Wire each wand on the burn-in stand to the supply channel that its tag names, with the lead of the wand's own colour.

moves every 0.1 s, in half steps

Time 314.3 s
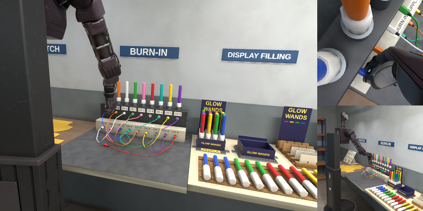C512 R416571532441574532573566482003t512533603i520550606m505547606r492534548l482534544e441501461

hold
R499494512t509544466i494472485r500501499
R498498502t507536477i496478489m499481488r500500501l500500501
R498498500t502512495i499493497m500496496r500499503
R498496498t500493500i500504499m500507499r500498505l500499504
R498492480t500491501i500505500m500508500r500499506
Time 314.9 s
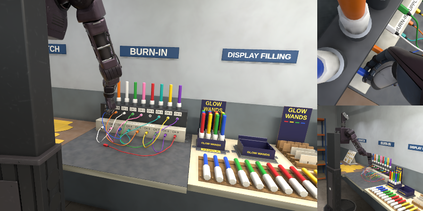C512 R416571532441573533573567483007t513531604i520552606m505550605r492534551l482534545e442503458

R503486456500498500500t500490501i499505499m500508500r500500504
R513478431500490502500t500494501m500504501r500501503l500500501e557522439
R520476420500482506500t500498500i500501500m500501500l500500501
R522488428499472508500t500501500m500499500l500500501
R522500442499464508500t500501500i500499500l500500501
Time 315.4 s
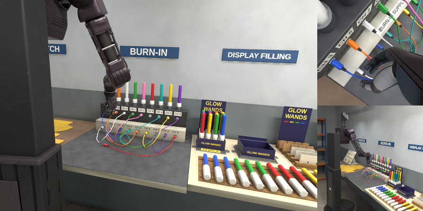C512 R419566517436572528572568490021t513523604i520556605m505556605r492534556l482533548e455507444

R519508454499462510500i500499500l501500502
R517512457499462510500
R517514457500462506500
R517516455504462500500
R517516455508464495500
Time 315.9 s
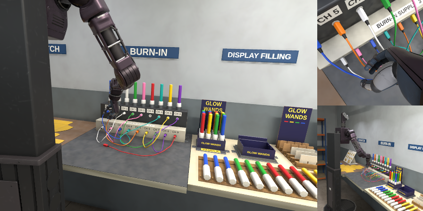C512 R424569504426567503567573514019t513523604i520555605m505556605r492534556l482533550e465505437

R516518453509466491500
R515520455513466487500
R515520457515468483500
R513520459517472481500
R511522459519472481500e520492470
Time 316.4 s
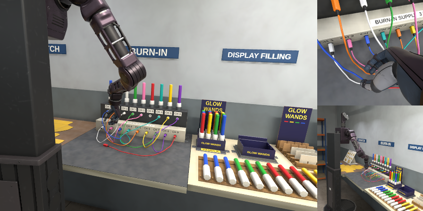C512 R429574491436576490566562543019t513523604i520555605m505556605r492534556l482533550e472503428

R511522461519474481500
R511522461519474481500
R511522461520476478500
R509522463520476478500
R509522463520478478500
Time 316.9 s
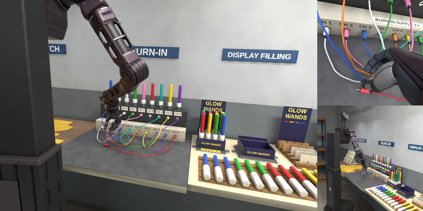C512 R433581480456589491561537569019t513523604i520555605m505556605r492534556l482533550e474502419

R509522463522478476500
R509522463522478476500
R509522463522478478500
R509522467520480478500
R508520471519482481500
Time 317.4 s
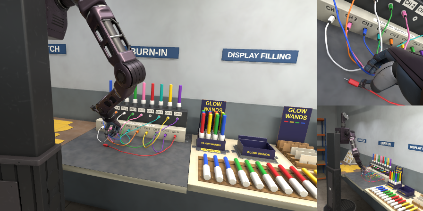C512 R437588471476597503551510586019t513523604i520555605m505556605r492534556l482533550e472503407

R504514478515488485500
R501510484509492489500
R500504494504496496500
hold
hold
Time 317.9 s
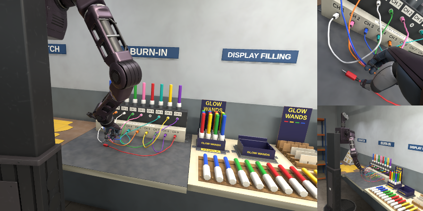C512 R438590467482598509545500589019t513523604i520555605m505556605r492534556l482533550e469504403

hold
R490514507
R483526511
R477534516e467520521
R477536514500500498500e466520523
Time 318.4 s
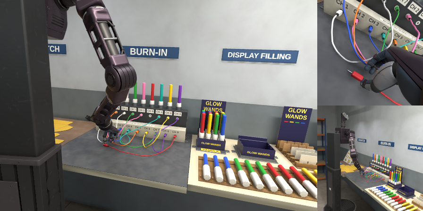C512 R435595470483598509545500589019t513523604i520555605m505556605r492534556l482533550e465507405

R481532512
R489526507
R494514502
hold
hold
Rt500505500i500495500m500496500
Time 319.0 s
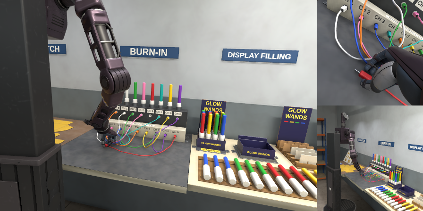C512 R433600471483598509545500589019t513523604i520555605m505556605r492534556l482533550e459510408

hold
Rt500505500i500495500m500495500
Rt500505500i500494500m500495500
Rt500505500i500494500m500496500
Rt500501500i500498500m500499500
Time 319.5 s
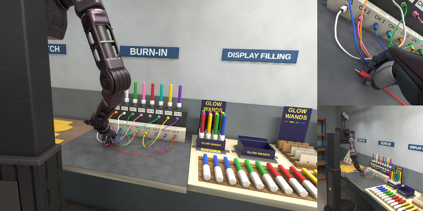C512 R433600471483598509545500589009t513528605i520549606m505550605r492534556l482533550e460510408

Rt501509497i499494498m500496498r500500499l500500499
Rt501517494i498490496m500492497r500500497l500500498
R498502500t502521492i497488496m500490496
Rl500500498
Rm499491496r500500498l501500498
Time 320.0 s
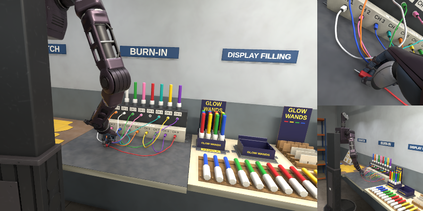C512 R433600471483598509545500589007t512529605i520548606m506549605r492534553l482533548e459510408

Rr500500498
Rr500500498l500500498
hold
Rr500500498l500500498
R500496494
R498480478500504500500
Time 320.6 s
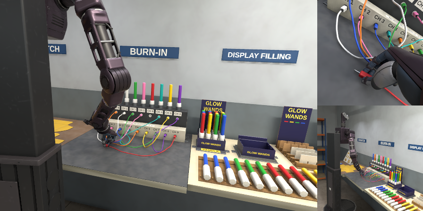C512 R433599470483598509545500589007t512529605i519548606m505549605r492534550l482533545e460510408

R499470460496510504500r500501498l500501499
R503476440493522509500
R515484433491532511500
R532488447489534511500e523480466
R550488468487534511500r499501499l500501499e535478483
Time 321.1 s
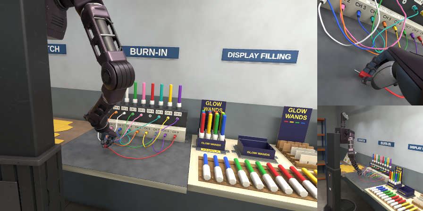C512 R438594455477597506564511576007t512529605i519548606m505549605r492535548l482534544e465505396

R563488483487536511500e540476493
R569486491489536513500
R570484499489534513500
R567482505489534513500
R565478515489534513500
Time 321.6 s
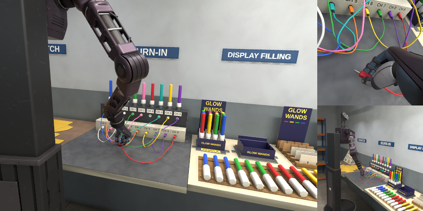C512 R456589454467594505583527549007t512529605i519548606m505549605r491536547l482535543e475498396

R560474529491534515500
R558470546491534517500
R553466558493534517500e540476545
R548462573493532517500
R543458583495532518500
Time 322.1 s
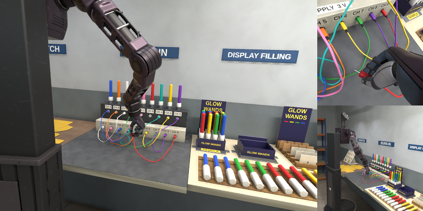C512 R470580469455588511588543520007t512529605i519548606m505549605r491536547l482535543e485492405

R539456585495534518500
R539456587495534518500
R541460589498532520500
R539468589498532520500
R537476593497532518500
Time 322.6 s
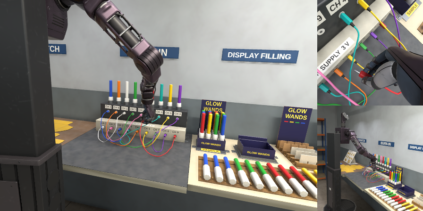C512 R481570493445580524581559492007t512529605i519548606m505549605r491536547l482535543e487491421

R533486592497530514500
R524498578497522510500
R517506565498514506500
R512510551500508504500
R507510540
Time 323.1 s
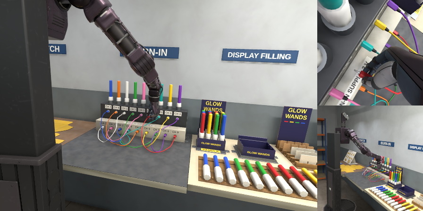C512 R487570512442575532573565479007t512529605i519548606m505549605r491536547l482535543e479494441

R502504520
hold
hold
hold
hold
hold
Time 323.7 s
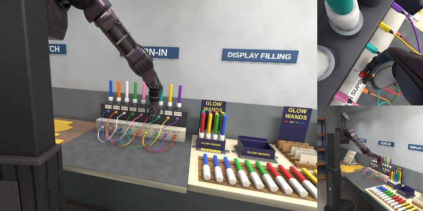C512 R487571513442575532573565479007t512529605i519548606m505549605r491536547l482535543e477494444

R498498496
hold
hold
hold
R498498506502502500500t503522491i498488495m499490496r500501499
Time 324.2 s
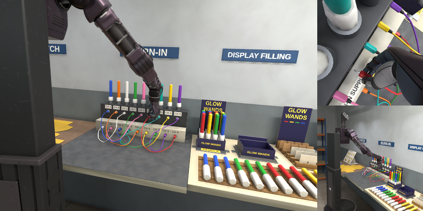C512 R487571513443575532573565479007t512529605i519548606m505549605r491536547l482535543e478494443

R499498512502504500500t503524490i498487494m499489495
R501498516502504500500
R501498514
hold
R498498504
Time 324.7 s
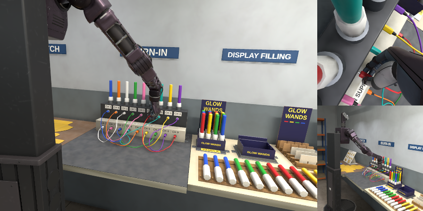C512 R487571516443575534573565478006t512529605i520548606m505549605r491536547l482535543e476493447

hold
hold
R499498508t504526489i498487495
R501498512t504527488i498486494m499488494
R501496512
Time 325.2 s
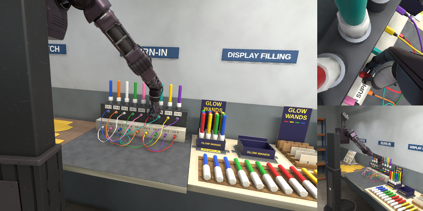C512 R488571517443575534573565478006t511529605i520548606m505549605r491536547l482535543e475493448

R498496506t505527488
hold
hold
R498498502t504521492i496490496m501491496
R498498500t501507498i498496499m501497499
R498498498502498500500t500499500i500501500m500501500
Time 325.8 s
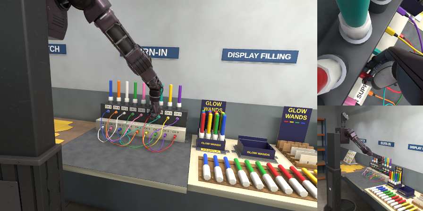C512 R488571517443575534573565478006t511529605i521547606m504549605r491536547l482535543e475493449

R496500496502496502500t500497500i501503500m499503500
R493502489502494502500t500495500i501505500m499505500
R491504483502492504500t501495499i500507499m500506499r500499504l500499503
R493502487t501497499i499505499m501506499r500499503
Rt501500500i498502500m502502500r500498506l501498505
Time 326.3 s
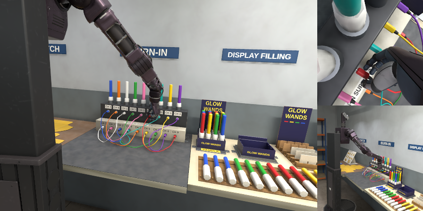C512 R487571515440573532572567483019t511523604i522555605m504555605r491535549l482534545e476494446

Rt501501500r500500503l500500503
Rt501505500i499495500m501497500r500499505l501499504
Rt501505500i500494500m500495500
Ri500494500m500495500
Rt500504500i500494500m500495500
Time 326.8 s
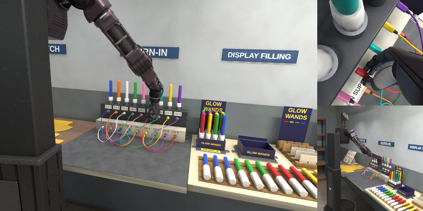C512 R487571514440573533572567483012t513527604i520551606m506552605r492534555l482533550e476494445

Rt500499500i500497500m500495500
Ri499499499m500495500
Rm500495500
Rt500502500i499498499m500499500
Rt502521493i498489497m499493496r500500499l500500499
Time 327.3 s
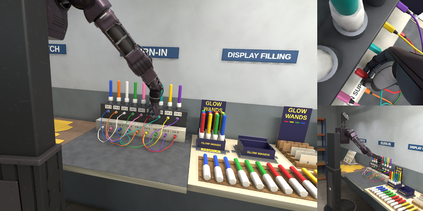C512 R487571514440573533572567483009t512526605i520549605m506546606r492534555l482533550e476494445

Rt505536482i497481492m498485491r500500497l500500498
Rt506539477i496479489m498482488
Rt505535480i497479490m498484490l501500498
R500498502t505535479m498483489r500500498l501501498
R498496506t505536479i496478490r500500498
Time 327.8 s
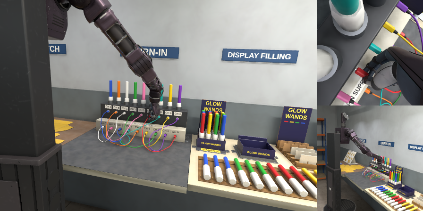C512 R487572514440573532572567483004t512530604i520548606m506546605r492534552l483533547e476494446

R497492512t506538477i495477489m498481489r500500498l500500498
R497490518502500500500t507541472i494474486m498478486r500500498l500500498
R498490522t509545467i493472484m498476484r500500498
R498492526t509546465i492470483m498475483r500500498l500500498
R496490528r500501498l500501498
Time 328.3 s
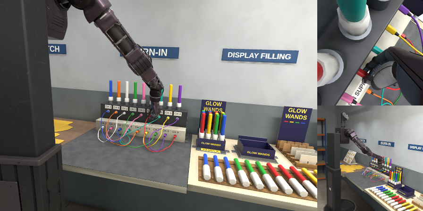C512 R487571516440573532572567482004t512530604i520548606m505545605r492534549l482533544e475493449

R496490526t509546464
hold
hold
R495494514t509546465i493471484r500501499l500501500
R494498502t507538477i494477488m499482488r500500501l500500501
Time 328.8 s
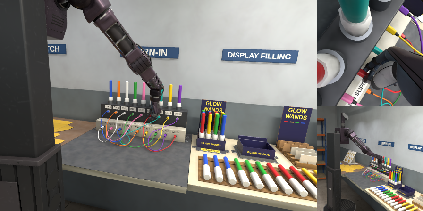C512 R487571516440573531572567482003t512531604i520548607m505546605r492535548l482535543e475493449

R494498502t502514494i498493496m500497496r500501504l501499504
R496496500t500495500i500505498m500508499r500499504l500499504
R497490482t500492501i499507499m500509500l500499505e522496470
R501484456t500491501i499506499m500509501r500498503
R504472423t500494501m500504501l501499502
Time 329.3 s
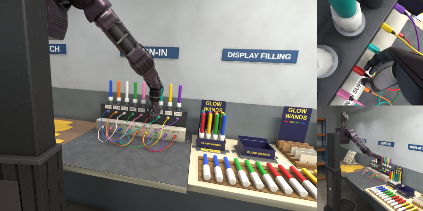C512 R487569512440573533572567483018t513525604i520555605m505555605r492534552l482533549e480493441

R503464404t500498500i500501500r500499502l500500501
R488466395i500499500m500499500r500500502l500500501
R472474392t500501500
R464478393i500499500
R462480395r500501501
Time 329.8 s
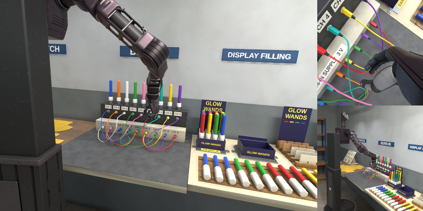C512 R483562485440573533573567484020t513523605i519556605m505556605r492533555l482533550e493484413

R462480395
R464480396e525438432
R464480396
R464482402
R472486426
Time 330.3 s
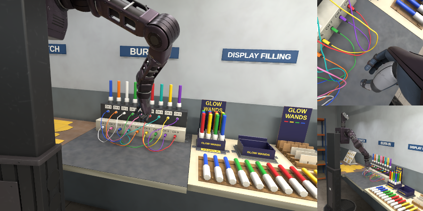C512 R474556458440573533572567484019t513523605i520555605m505556605r492534556l482533550e498470394

R482492449
R490496475
hold
hold
hold
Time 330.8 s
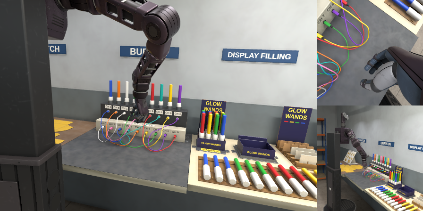C512 R472555451440573533572567484019t513523605i520555605m505556605r492534556l482533550e497467389

hold
hold
R498500502
R498502504
hold
hold
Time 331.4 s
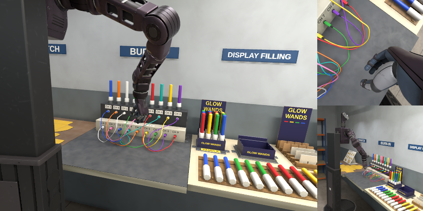C512 R472555451440573533572567484019t513523605i520555605m505556605r492534556l482533550e497467389

hold
hold
hold
hold
hold
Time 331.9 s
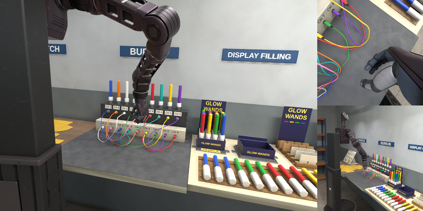C512 R472555451440573533572567484019t513523605i520555605m505556605r492534556l482533550e497467389

hold
hold
hold
hold
hold
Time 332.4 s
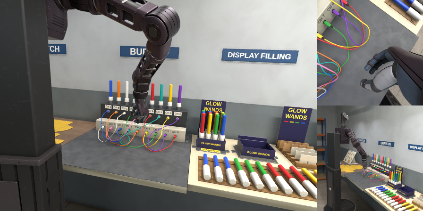C512 R472555451440573533572567484019t513523605i520555605m505556605r492534556l482533550e497467389

done
